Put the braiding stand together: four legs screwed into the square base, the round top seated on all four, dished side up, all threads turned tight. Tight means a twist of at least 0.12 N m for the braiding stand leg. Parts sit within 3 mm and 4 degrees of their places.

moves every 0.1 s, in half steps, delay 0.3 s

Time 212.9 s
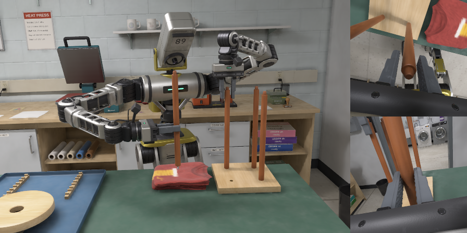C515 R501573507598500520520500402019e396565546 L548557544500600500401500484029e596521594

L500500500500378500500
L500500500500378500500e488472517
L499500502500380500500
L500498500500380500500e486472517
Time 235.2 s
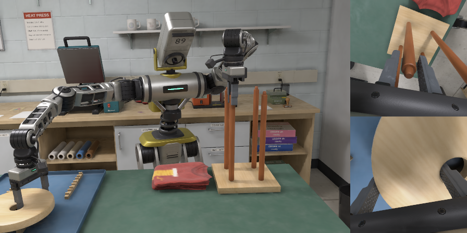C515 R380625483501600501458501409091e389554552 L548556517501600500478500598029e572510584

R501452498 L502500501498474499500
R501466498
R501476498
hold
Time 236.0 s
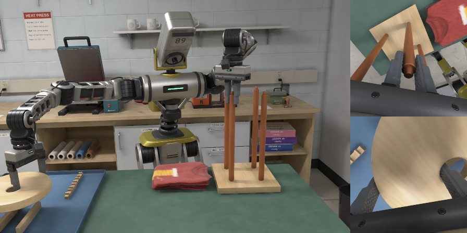C515 R380611482501600501458501409091e388548553 L548556517500600500423500564019e571509585

hold
R508488502497496501500 L502500501500550500500e503504499
R517482506497490501500 L502502501500600500500
R530470512497482501500 L502502501500620500500
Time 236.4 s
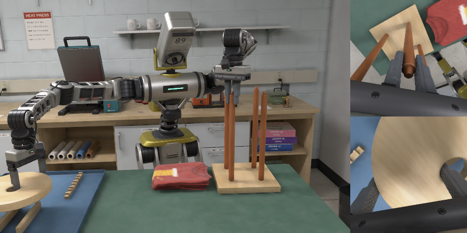C515 R380611482500600500458500409091e387548554 L548556517500600500423500564019e571509584

R542462518498478499500 L502502501500620500500e513516494
R553452524498472499500 L502502501500620500500
R560448528497468501500 L502502501502620501500e511516493
R565446528497466501500 L502504501502622501500
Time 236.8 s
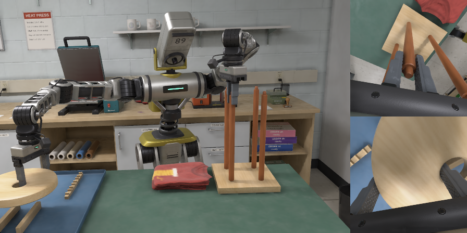C515 R386606485500600500469500405091e384547557 L548556517501600500492500600019e574512583

R565446528498466499500 L501504503502622501500e510514495
R565448528500466500500 L502504501502620501500
R566450530498466499500e501480503 L501504503502620501500
R567450528498466499500 L501504503502622501500
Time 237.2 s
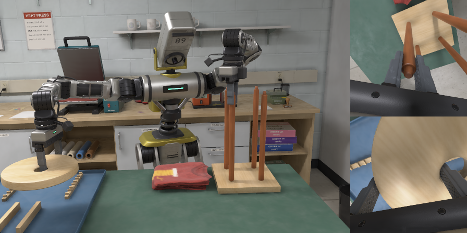C515 R399596491500600499494499400091e381545561 L548556517501600500573500568019e576515582

R564452529498464499500 L501504503503622499500e504512493
R564454529498466499500 L502504501503620499500
R566456530498466499500 L502504501503620499500
R567458528498466499500 L502504501503622499500e500512494
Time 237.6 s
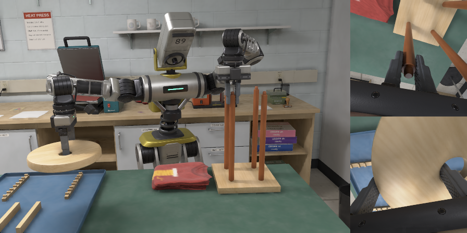C515 R411587497500600500516500401091e382542562 L548556517500600499600500496019e577518581

R565460528498466499500 L501504503503622499500
R565462528498466499500 L501504503501620498500
R565464528498466499500 L502504501501620498500e502512494
R564466529499466497500 L502504501503622499500
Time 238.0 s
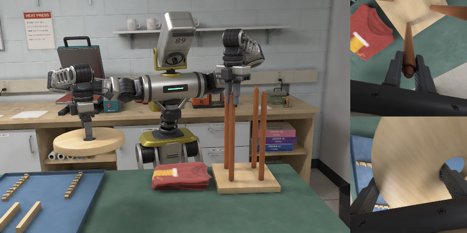C515 R427578504500600500544500410091e384537560 L547556517500600500550500413019e578521579

R564470529499466497500 L502504501501622498500
R565472528498466499500 L502504501500620500500e503508497
R566476530498466499500 L502504501500620500500
R564478529499466497500e525476487 L502504501500622500500
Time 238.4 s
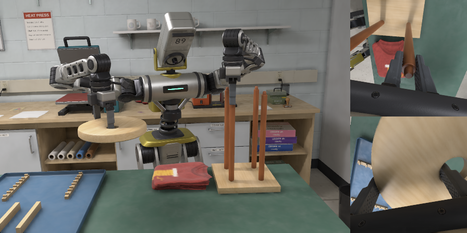C515 R439572509500600500563500423091e388534558 L547556517500600500474500403019e579523578

R563480527499468497500e527476488 L502504501500622500500
R557482525499470497500e527478488 L502504501501620498500
R549484523499474497500e523484489 L502504501501612498510
R535488516499482497500e518490491 L502502501501572498500
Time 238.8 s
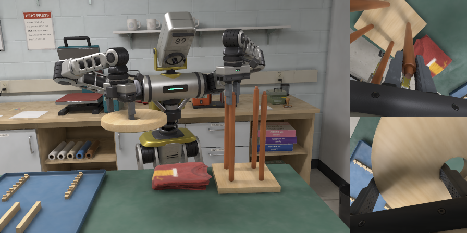C515 R454567516499600500583501444091e395528554 L548556517500600500404500470019e579526577

R522492509499490497500e510496495
R511494504499496497500e504498499 L497498501500504500500
Re499498502 L497498501
R500496500499500496500
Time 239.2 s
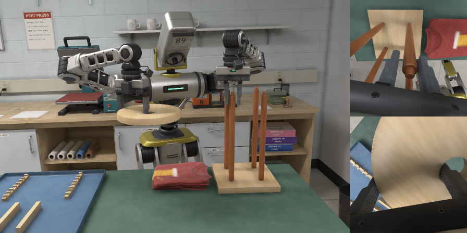C515 R462565520499600500590501457091e399525551 L548557517500600500403500524029e580527577

hold
hold
hold
L500500500500450500500
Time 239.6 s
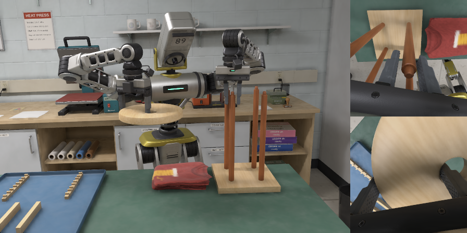C515 R462565520500600500590500457091e399525552 L548557517500600500403500524029e579527577

L500500500500400500500e498486506
L500498500500380500500e494472511
R502496501499500496500 L501498503500380500500
L499498502500380500500e498484508
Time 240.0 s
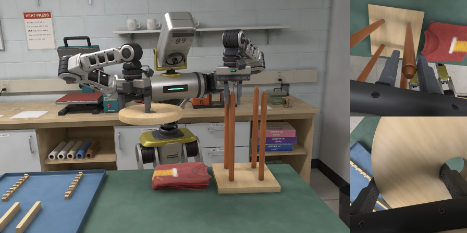C515 R462565520500600500590500457091e399525552 L548557517500600500400500499029e579527576

L500500500500378500500
L500500500500378500500
L500500500500380500500e496486507
L499498502500380500500
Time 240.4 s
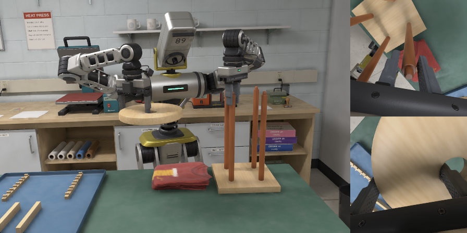C515 R463565520501600500590499457091e399525552 L548557517500600500438500422029e579522578

L499498502500378500500
L502500501500378500500e494486506
L502500501500380500500
L499498502501380498500
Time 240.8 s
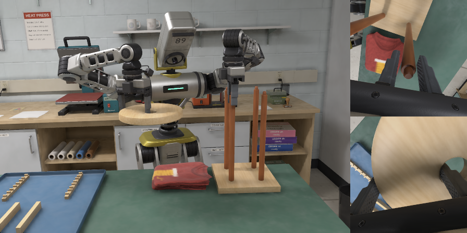C515 R463565520501600500590499457091e399525552 L548557517500600500533500406029e578520580

L499500502501378498500e492484506
L500500500500378500500
L500500500498380499500e491484508
L500500500498380499500
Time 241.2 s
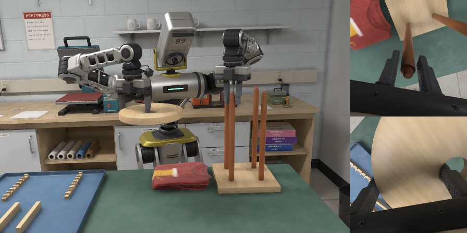C515 R463565520501600500590499457091e399525552 L548557517501600501595500467029e576516581

L499498502500380500500
L499500502500378500500
L500500500500378500500e491486508
L500500500498380499500
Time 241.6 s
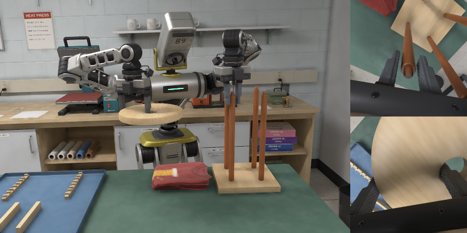C515 R463565520501600500590499457091e399525552 L548557517501600501585499553029e575514582

L500498500498380499500
L499500502500380500500
L502500501500378500500
L500500500500378500500
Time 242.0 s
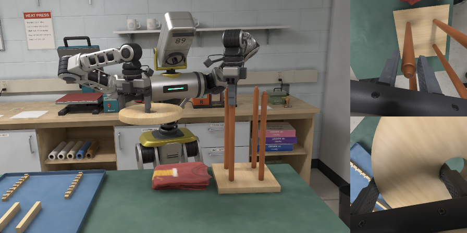C515 R463565520501600500590499457091e399525552 L548557517501600500511500599029e573511584

L500498500498388499471
L500498500498430499500
L499500502500474500500
hold
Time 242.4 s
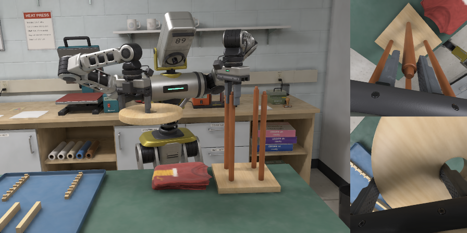C515 R463565520501600500590499457091e399525552 L548557517500600501431500572019e571509584

hold
hold
hold
hold
hold
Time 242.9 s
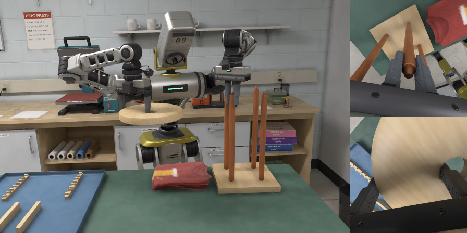C515 R463565520501600500590499457091e399525552 L548557517501600500423500564019e571509585

hold
L501500503500550500500
L501500503500600500500
L501500503500618500500
L499502502502620501500e513516494
L499502502502622501500
L499502504502622501500e510516495
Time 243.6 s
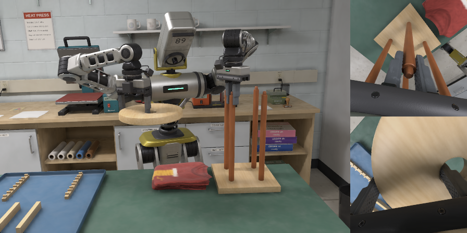C515 R463565520501600500590499457091e399525552 L548557517501600500460500592019e574512583

L501502504502620501500
L501502504502620501500e509516492
L501502504502622501500
L501502504502622501500e507514492
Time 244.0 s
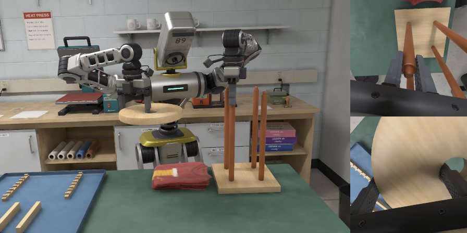C515 R463565520501600500590500457091e399525552 L548557517501600500547500588019e576515582

L501502504503620499500
L501502504503620499500
L501502504503622499500e502514492
L501502503503622499500
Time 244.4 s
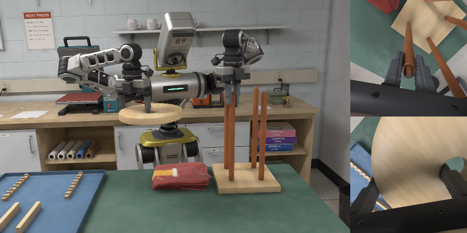C515 R463565520501600500590499457091e399525552 L548557517500600499598500519019e578518581

L501502504503620499500e502512492
L503502505503620499500
L503502505503622499500e502510494
L501502503503622499500
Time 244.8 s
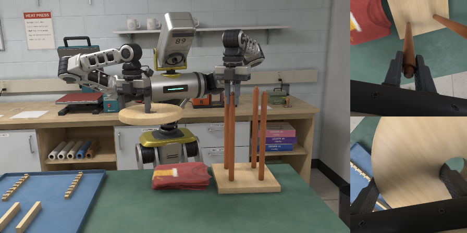C515 R463565520501600500590499457091e399525552 L547557517500600499576500435019e579521579

L501502503501620498500
L503502503501620498500e503510497
L503502503501620498500
L501502503501622498500
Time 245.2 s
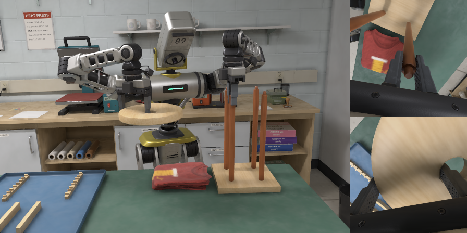C515 R462565520501600500590499457091e399525552 L547557517500600500507500400019e579523578

L501502503501622498500e501508496
L501502503500620500500
L501502503500620500500e503506499
L501502503501614498510
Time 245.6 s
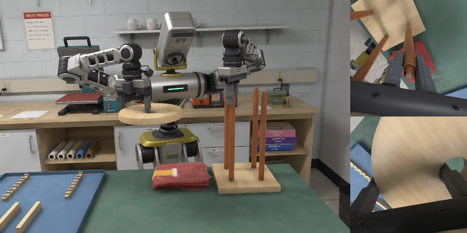C515 R463565520501600500590499457091e399525552 L547557517500600500427500432019e580526577

L501502503500572500500
L500500500500526500500
L500498500500504500500
hold
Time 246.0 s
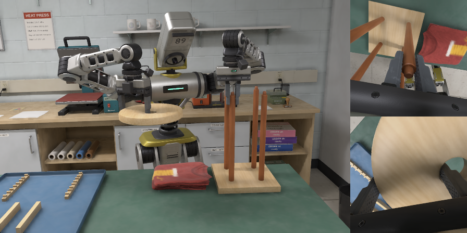C515 R463565520501600500590499457091e399525552 L548557517501600500402500519029e580527577

hold
hold
L500498500500450500500
L500498500500400500500e496480507
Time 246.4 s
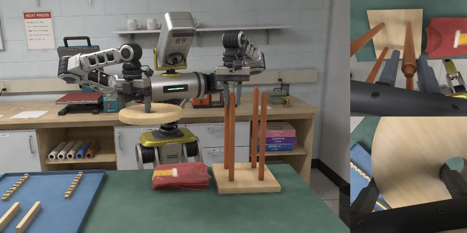C515 R463565520501600500590499457091e399525552 L548557517500600500403500524029e580527576

L499500502500380500500e496470513
L499500502500380500500
L500500500500380500500
L500500500500378500500e498486506
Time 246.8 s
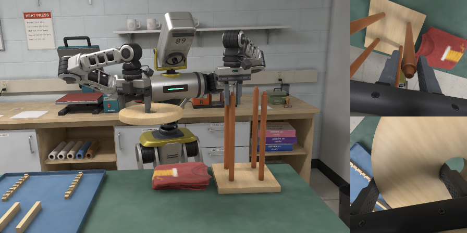C515 R463565520501600500590499457091e399525552 L548557517500600501403500478029e579526577

L499500502500378500500
R499496502 L501498503499378497500
L502500501501380498500e494486506
L500500500500380500500
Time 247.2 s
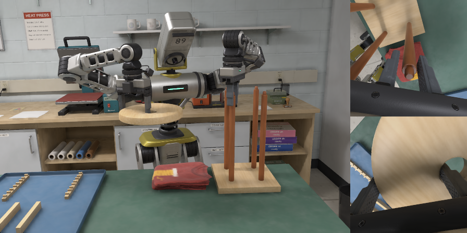C515 R463565520501600500590499457091e399525552 L548557517500600501457501410029e579522579

L500498500500378500500
L500500500500378500500e494486506
L500500500498380499500
L499498502498380499500e493482508
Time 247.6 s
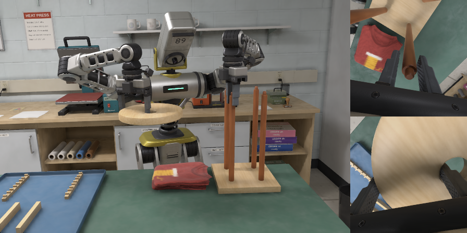C515 R462565520501600500590499457091e399525552 L548557517500600500543500410029e578519580

L499500502500380500500
L500498500500378500500e491486508
L500500500500378500500
L501500503500380500500
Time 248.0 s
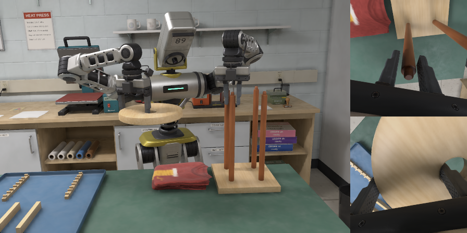C515 R462565520501600500590499457091e399525552 L548557517501600500597499478029e577516581

L501500503500380500500
L500500500498378499500e491484508
L500498500498378499500
L499498502500380500500e487482508
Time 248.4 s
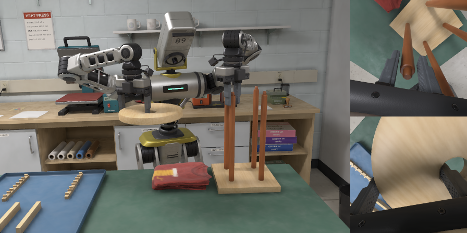C515 R462565520501600500590499457091e399525552 L548557517500600501578499562029e575514582

L500500500500380500500
L500500500500380500500e497498501
L500500500498380499500
L502500501498386499471
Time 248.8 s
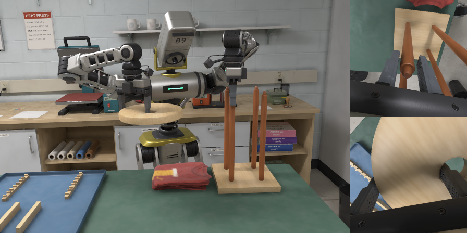C515 R462565520501600500590499457091e399525552 L548557517500600501500499600029e573511584

L499498502500428500500
L499498502500474500500
hold
hold
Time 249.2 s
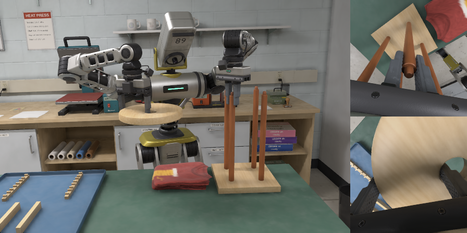C515 R462565520501600500590499457091e399525552 L548557517500600500424500565019e572509585

hold
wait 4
L499498502500550500500
L499498502500600500500e510514495
L499498502500618500500
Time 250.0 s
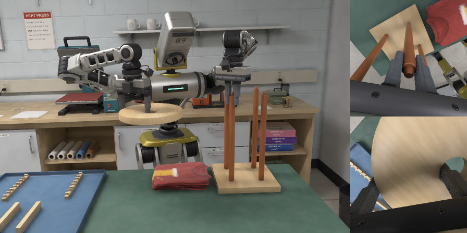C515 R462565520501600500590499457091e399525552 L548557517500600500423500564019e572509585

L499500502500620500500
L499500502502622501500e511514493
L499500502502622501500
L499500504502620501500
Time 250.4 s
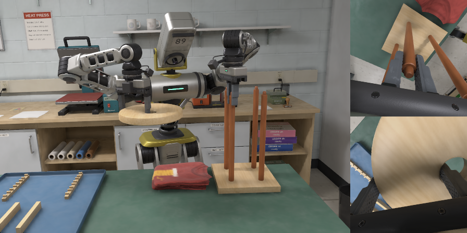C515 R463565520501600500590499457091e399525552 L548557517501600500492500600019e575513583

L499500504502620501500e508516494
L499500504502622501500
L501500504502622501500e506512494
L501502504503620499500
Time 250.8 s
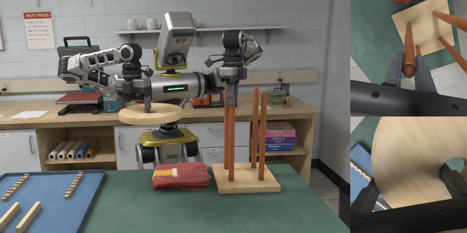C515 R462565520501600500590499457091e399525552 L548557517501600499565500576019e576515582

L501502504503620499500
L503502503503620499500e502514492
L503502503503622499500
L503500503503622499500
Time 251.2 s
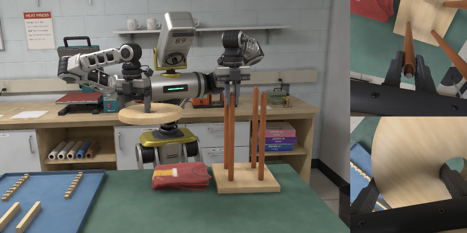C515 R462565520501600500590499457091e399525552 L547557517500600499599500485019e578519580

L505500504503620499500e502510494
L505500504501620498500
L503502503501620498500
L503502503501620498500e500510494
